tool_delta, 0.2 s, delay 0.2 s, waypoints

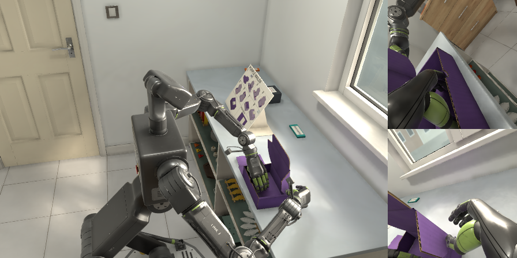R 434 1032 1055, -15 50 85, 98 1 17, 29, tips 11 28 123, 21 72 125, 5 72 125, -12 72 122, -28 74 109. L 307 1127 1188, 23 97 3, -19 1 98, 74, tips 14 -2 125, 21 -92 125, 4 -89 125, -13 -92 122, -28 -94 107. Base. Camera 1905, 1 56 83, 100 -1 0

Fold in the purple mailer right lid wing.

R531499519501500501474t507520495i500487497m499492498r500495500l500494500 L503502510498500500485t500494500i500503500m500500500r500500500l500500500 B500500500
